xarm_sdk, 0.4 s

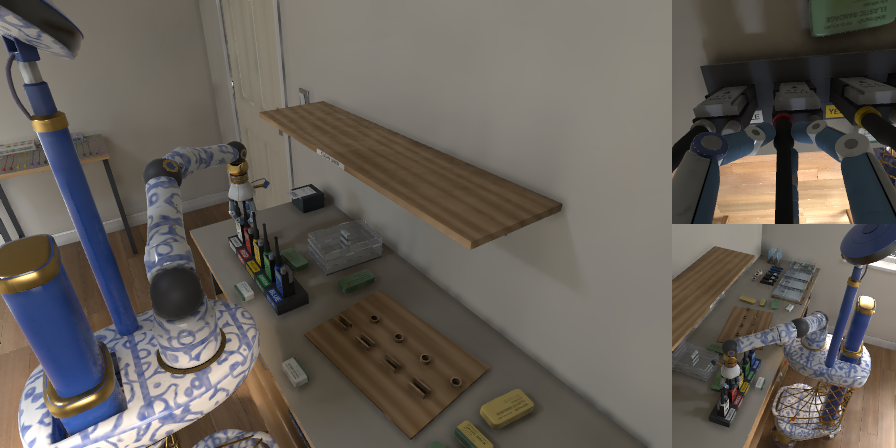R 389 486 171, 1 0 -100, -58 -82 0, 18, tips 0 -18 147, 15 8 147, -12 12 147. Base. Camera -4 -787 915, 44 73 -51, 85 -53 -2
arm.set_servo_cartesian([388.8, 486.5, 171.2, -180.0, -0.5, -35.3])
arm.set_gripper_position(108)
arm.move_thumb(0.0, -17.5, 147.0)
arm.move_index(14.8, 7.7, 147.2)
arm.move_middle(-11.6, 12.2, 147.1)
base.move(0.0, 0.0, 0.0)

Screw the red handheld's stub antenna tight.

arm.set_servo_cartesian([388.0, 486.4, 242.0, -180.0, -0.5, -35.1])
arm.set_gripper_position(269)
arm.move_thumb(0.0, -30.7, 147.0)
arm.move_index(26.7, 15.2, 147.1)
arm.move_middle(-25.5, 16.1, 147.0)
base.move(-0.1, -0.1, 0.0)
